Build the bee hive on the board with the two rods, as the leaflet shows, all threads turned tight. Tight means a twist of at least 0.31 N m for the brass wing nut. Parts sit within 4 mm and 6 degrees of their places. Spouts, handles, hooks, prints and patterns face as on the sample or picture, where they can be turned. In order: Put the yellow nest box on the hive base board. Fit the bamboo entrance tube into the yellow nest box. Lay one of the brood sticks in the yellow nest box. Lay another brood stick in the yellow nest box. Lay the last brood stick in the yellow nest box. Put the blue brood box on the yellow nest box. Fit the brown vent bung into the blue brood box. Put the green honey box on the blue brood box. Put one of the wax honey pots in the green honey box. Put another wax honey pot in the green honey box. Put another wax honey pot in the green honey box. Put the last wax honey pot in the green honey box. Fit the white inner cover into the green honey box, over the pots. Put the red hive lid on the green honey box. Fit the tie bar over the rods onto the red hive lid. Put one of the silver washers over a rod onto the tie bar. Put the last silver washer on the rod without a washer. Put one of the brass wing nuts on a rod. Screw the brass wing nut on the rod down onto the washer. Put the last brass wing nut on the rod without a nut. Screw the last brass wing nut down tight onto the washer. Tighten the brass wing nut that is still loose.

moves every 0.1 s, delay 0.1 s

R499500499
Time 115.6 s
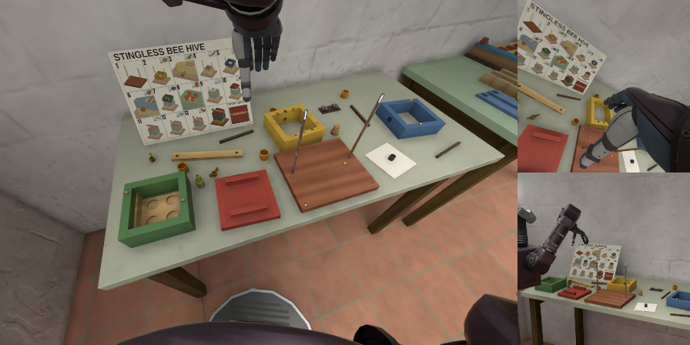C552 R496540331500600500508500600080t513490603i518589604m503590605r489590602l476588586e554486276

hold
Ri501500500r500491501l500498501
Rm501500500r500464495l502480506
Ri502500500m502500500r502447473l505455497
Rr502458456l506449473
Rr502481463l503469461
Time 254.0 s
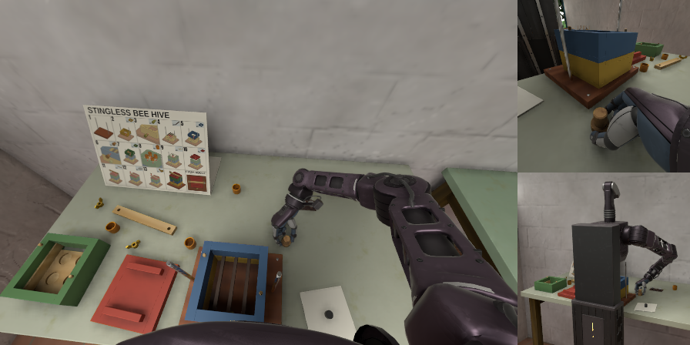C552 R521655300518579441404500471014t513520604i513558605m506537560r492534554l482533549e568582295

R499499499501500500500t501510498i502490498r500500498
R500497498508500502500t500511498i501489498m500500497r500500498l500500498
R500495498515500504500t501512497i501488497r500500498l500500498
R500494497518500506500t501513497m500500497r500500498
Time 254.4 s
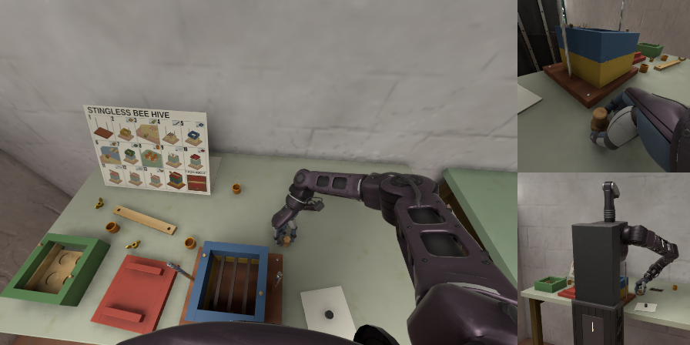C552 R521654300516585450404500471014t513520604i513558605m506537557r492534551l482533546e573579294

R499494497519500506500t501514497i502487497r500500498l500500498
R500495497519500506500m500500498r500500498
R500496497519500505500i502486497m500501498r500501498l500501498e524487489
R500497496519500506500i502485496e521487490
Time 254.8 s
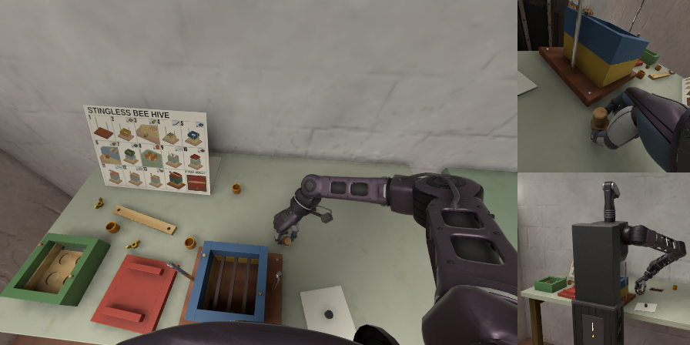C552 R521653300508596475404500471014t513521604i513558605m506537554r492534549l482534544e583574290

R500497496519500506500t501514496e520490488
R500497496518500506500t501515496r500501499l500501499
R500498496519500506500i501485495
R500499497519500506500
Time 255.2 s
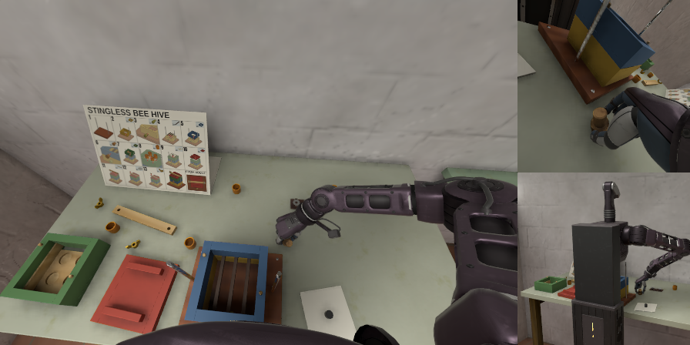C552 R521652300500600499404500471014t513521604i514558605m506538553r492535548l482535543e589571286

R500499497518500505500t502516495i502484495r499501499
R500499496518500505500
R500500496519500506500t501517495
R500501496519500506500
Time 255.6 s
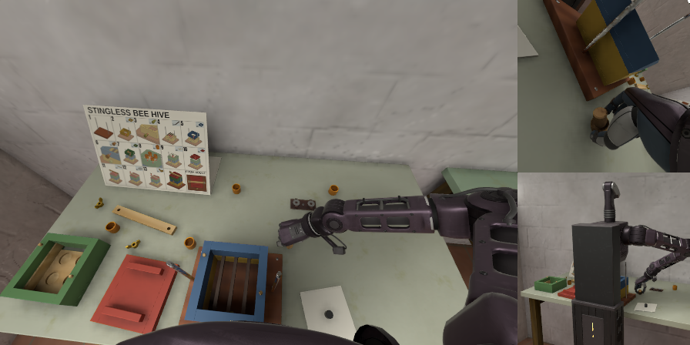C552 R521651299492596525404500471014t513521604i513558605m506538553r491536547l482535543e596570280

R500501497519500506500
R500502497519500505500
R500502497519500505500
R500503498520500505500
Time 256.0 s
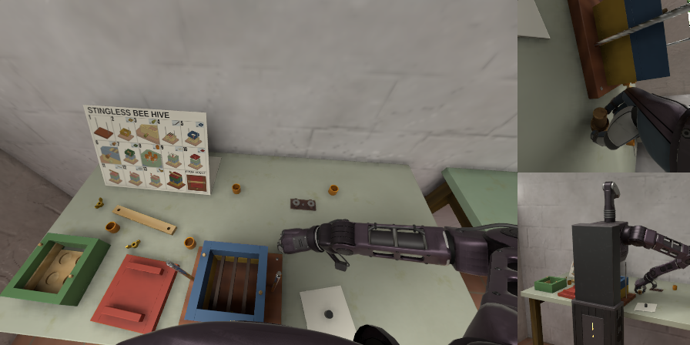C552 R520652299485586550404500471014t513521604i514558605m506538553r491536547l482535543e601578268

R500503498520500506500
R500504498520500506500
R500504498518500505500
R501504498511500503500
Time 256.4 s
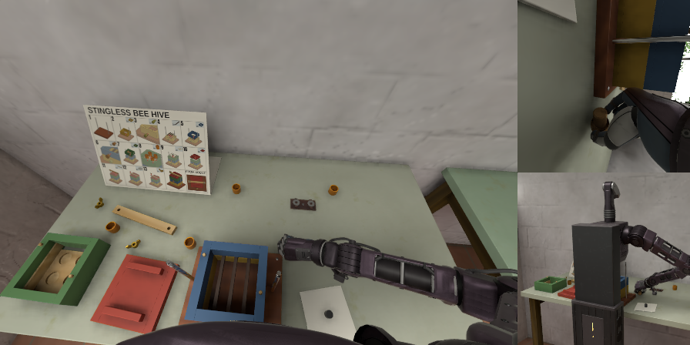C552 R520652299478567571404499471014t513521604i514558605m506538553r491536547l482535543e603588252

R500502499504500501500
hold
hold
hold
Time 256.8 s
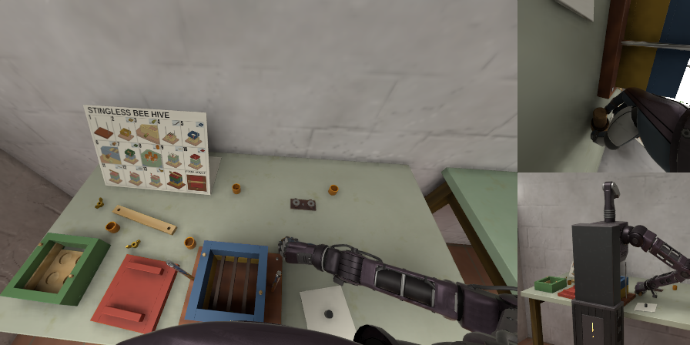C552 R521653299477562575404500471014t513521604i514558605m506538553r491536547l482535543e602591245

hold
Rt501509498i500491498
Rt499500500i500499500
Rt500498500i500502500
Rt500496500i501504500
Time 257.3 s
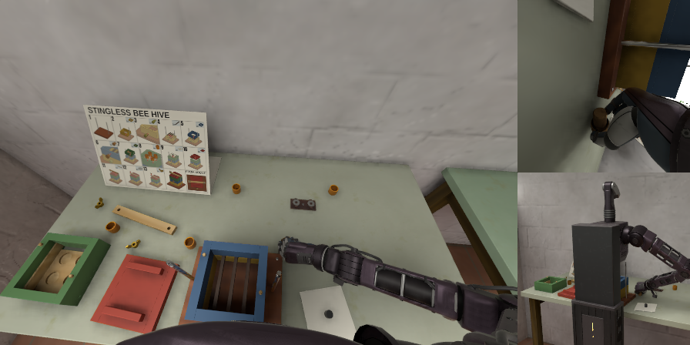C552 R521653299477562575404500471016t512519604i513559605m506538553r491536547l482535543e602591246

hold
Rt500497500
Ri499501500m500499504r500498502l500499501
Ri499501500m500500505r500498505l501498504
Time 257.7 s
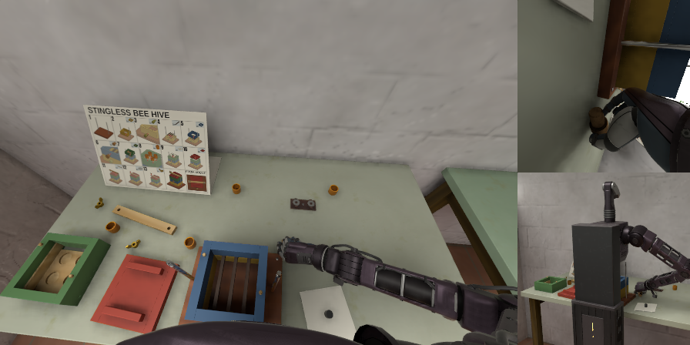C552 R521653299477562575404500471021t512516604i514562605m506537554r491535547l481535543e602591246

R498499500497500499500m500500505r500499504l500499503
R498498501489500496500m500500505r500500506l501499505
R498498503484500495500i500501500m500499504
R499498503482500494500t500499500l501499503
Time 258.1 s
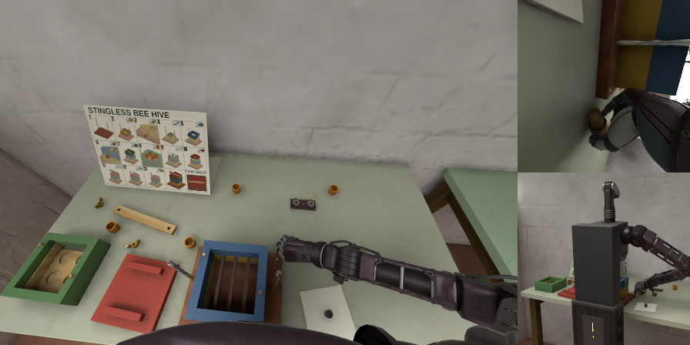C552 R520653299479571567404500471022t512515604i513563605m506537561r491534554l482533548e603587254

R498499503481500494500m500500502r500500502
R498498502481500494500l500500501
R498498502481500494500
R499499502481499494500
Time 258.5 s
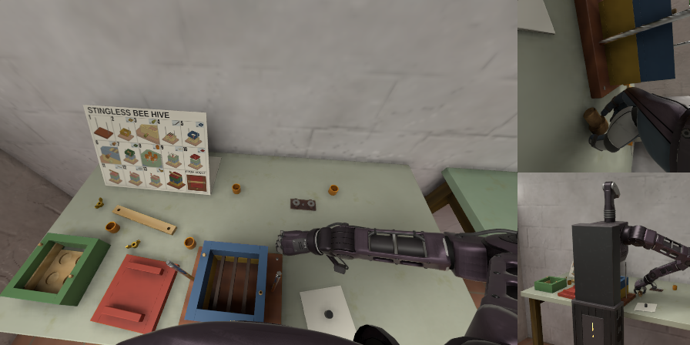C552 R520653299486587548404500471023t512515604i513564605m506537562r491534555l482533550e601580266

R499499503481499495500
R499499504482500494500e480472537
R499499504482501493500e482483526
R498499502481501494500e487497514
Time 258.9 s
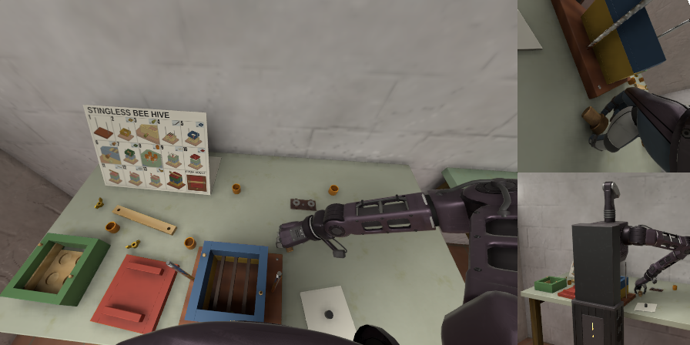C552 R521653300495598521404501470023t512515604i513564605m506537563r491534556l482533550e593566285

R498498501481500495500
R497499501481500495500
R497499502481500494500
R497500502481501494500
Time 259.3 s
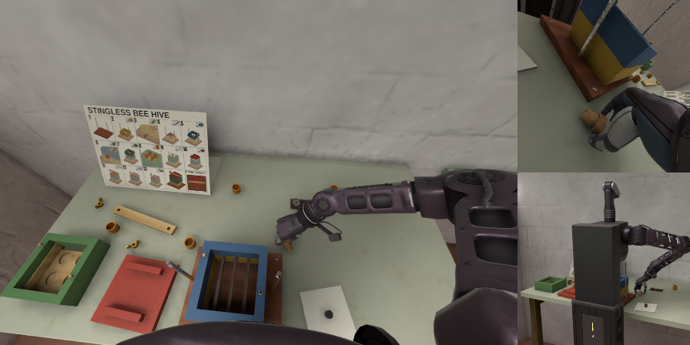C552 R521653300501600497405500470023t512515604i513564605m506537563r491534556l482533550e589568288

R498500502482501495500
R498500502483500495500
R498500501487500496500
R498500500493500498500
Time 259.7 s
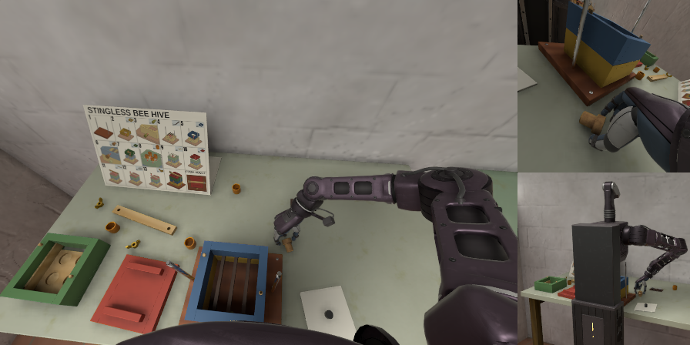C552 R520653300509595470404500471023t512515604i513564605m506537563r491534556l482533550e581572293

R499500499497500499500
hold
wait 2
Rt500505500i499496500
hold
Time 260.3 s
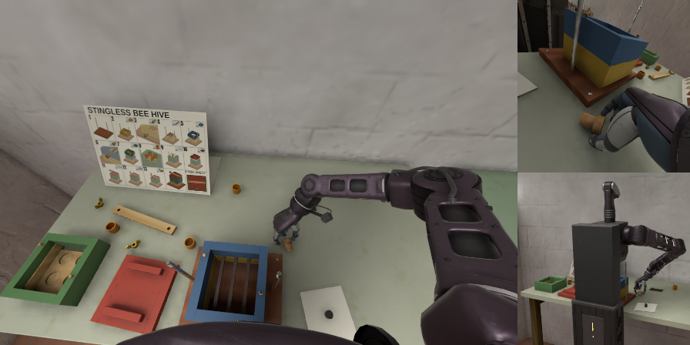C552 R520653300510594468404500471023t512515604i513564605m506537563r491534556l482533550e580572293

Ri500495500
Rt500504500i500495500
Ri500495500
Ri501496499
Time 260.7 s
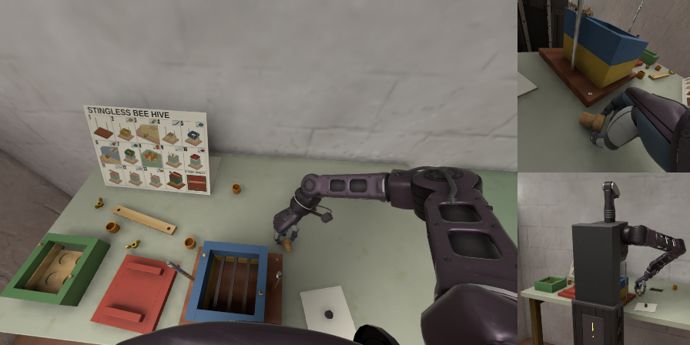C552 R520653300510594468404500471016t512519604i512559605m506537563r491534556l482533550e580572293

Rt501510498i502489497m500500498r500500498l500500498
Rt502518495i503482494m500500497
R500495499t502521494i503481494r500500497l501500498
R499486499t502521494i503481494m500500497l501501498
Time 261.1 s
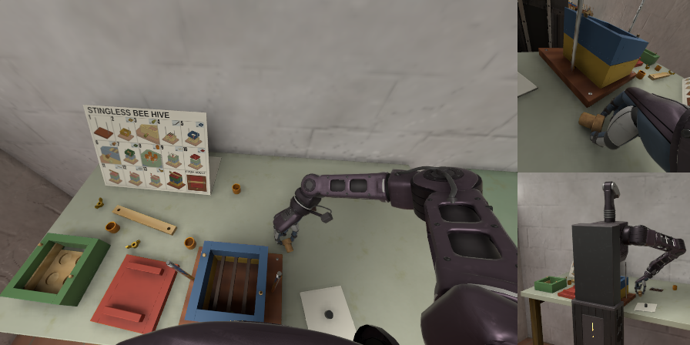C552 R520653300510594468404500471014t513520604i513557605m506537561r491534554l482533549e580572293

R497477500r500500498
R495470500m500500497r500500498l500500498e505478504
R491464500r500500498l500500498
R486460501
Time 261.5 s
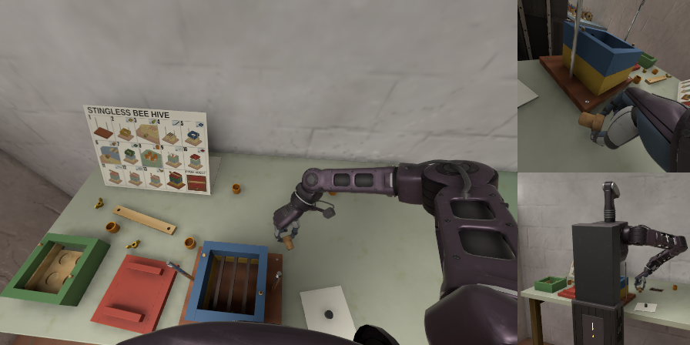C552 R520644300510594468404500471014t512521604i514557605m506537558r491534552l482534546e582567294

R481457501m500500498r500500498l500500498
R477457501e494474508
R475455501e491472509
R476456501t503520494m500500498r500501498l500501499e490475508
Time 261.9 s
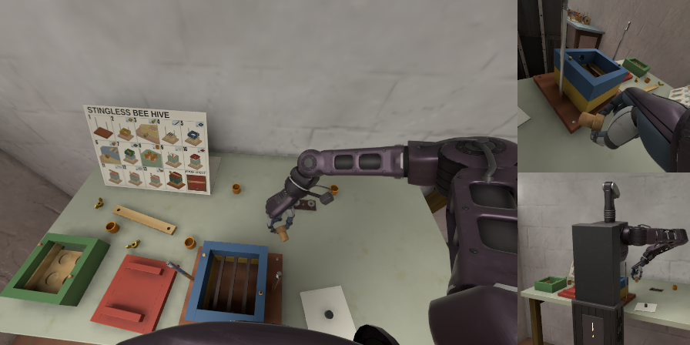C552 R512624301510594468404500471014t512521604i514557605m506537555r492534549l482534544e580553297

R476455501
R476456501
R480465500e490481505
R489482500e493488503
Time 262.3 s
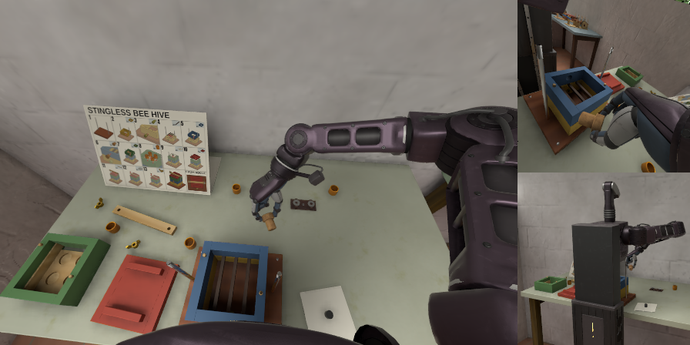C552 R503608302510594468404500471014t513521604i514557605m506537553r492535548l482535543e577546299

hold
hold
hold
B498500502
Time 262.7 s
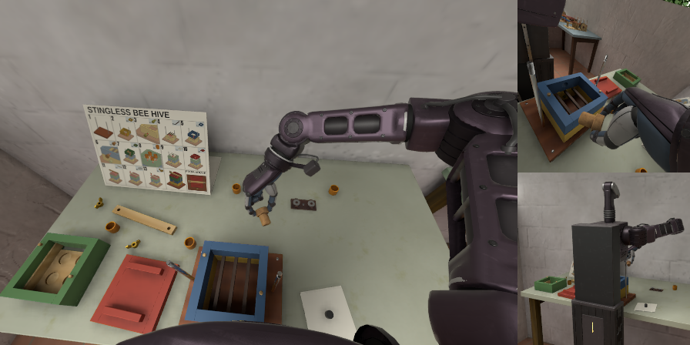C552 R501603302510594468404500471014t513521604i514557605m506537553r492535548l482535543e575543300

B493500506
B485499513
B476498521
B467498529
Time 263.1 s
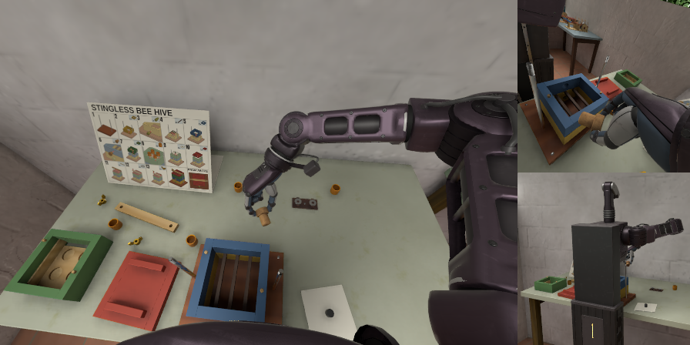C553 R501604301510594467404500471014t513521604i514557605m506537553r492535548l482535543e575543299

B460497536
Rt503521494m500501499r500501499 B454496541
B448495546
B442495552
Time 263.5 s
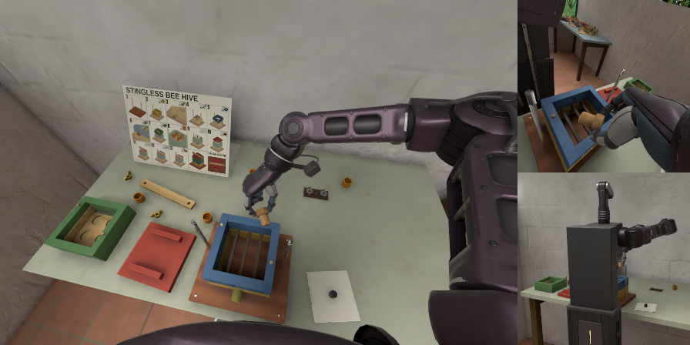C552 R501603301510594468404500471014t513521604i514557605m506537553r492535547l482535543e576542300

B438494556
B434494559
B431493562
B428492565
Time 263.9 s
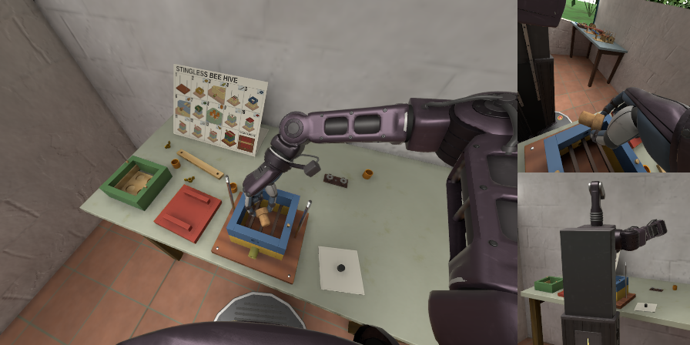C553 R501604301510594468404500471014t514521604i514558605m506538552r492535547l482535543e573543298

B427492566
B426492566
B429492564
B430492563
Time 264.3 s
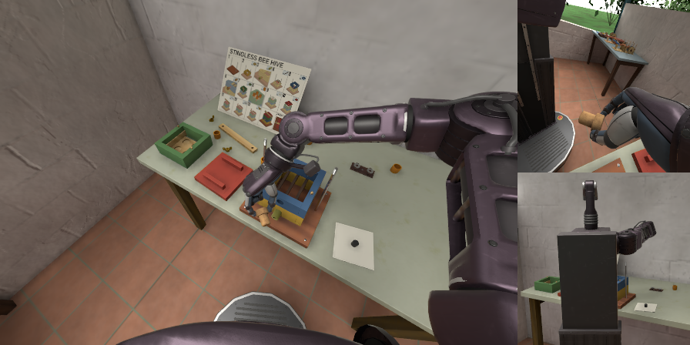C552 R501603302510594468404500471014t514521604i514558605m506538552r492535547l482535543e576543300

B433493561
B436494557
B441495553
B447495548
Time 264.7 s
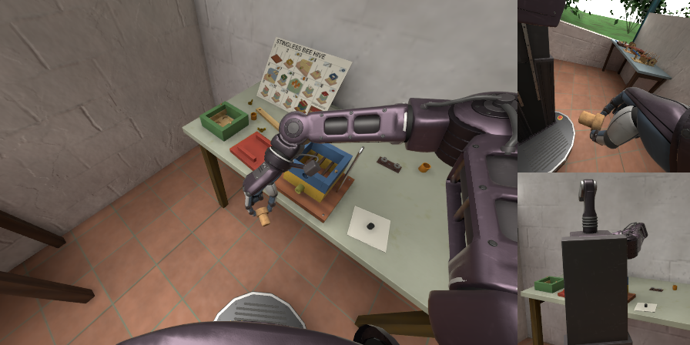C552 R501604302510594468404500471014t514521604i514558605m506538552r492535547l482535543e575543300

B452496543
B459497537
B466498530
B474498523
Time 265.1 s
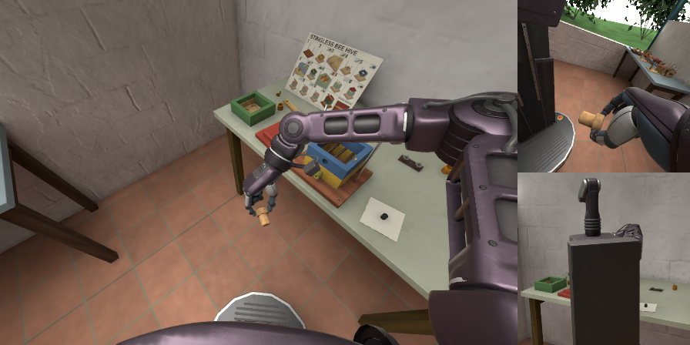C552 R501603302510594468404500471014t514521604i514558605m506538552r492535547l482535543e574543300

B482499516
B491499509
hold
hold
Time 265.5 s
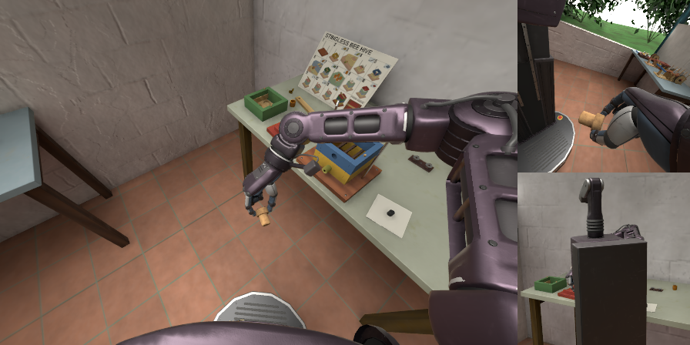C552 R501603302510594468404500471014t514521604i514558605m506538552r492535547l482535543e575543301

hold
hold
hold
R506503506501493497500
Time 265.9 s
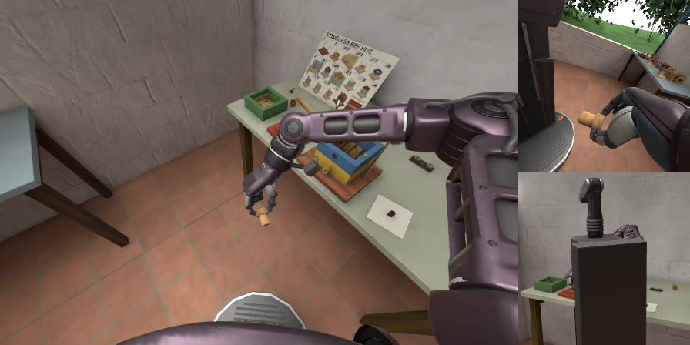C552 R501604302510594468404500471014t514521604i514558605m506538552r492535547l482535543e575543300

R513507514502486493500
R515508518503483492500
R515508517504482492500
R516508516504482492500e482495507
